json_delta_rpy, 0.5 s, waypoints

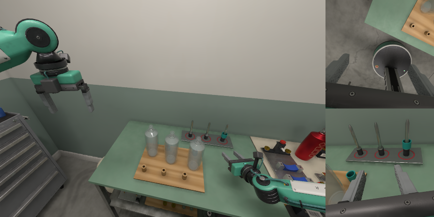R 544 -378 155, 95 4 -32, 4 -100 0, 54. L 514 273 479, 0 0 -100, 0 -100 0, 110. Base. Camera 143 -6 705, 84 -5 -54, -6 -100 0

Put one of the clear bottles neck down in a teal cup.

{"right": {"position": {"x": -69.0, "y": 127.9, "z": -34.3}, "rotation": {"roll": 0.5, "pitch": -18.9, "yaw": 13.8}}, "left": {"position": {"x": 0.0, "y": 0.3, "z": -0.1}}}
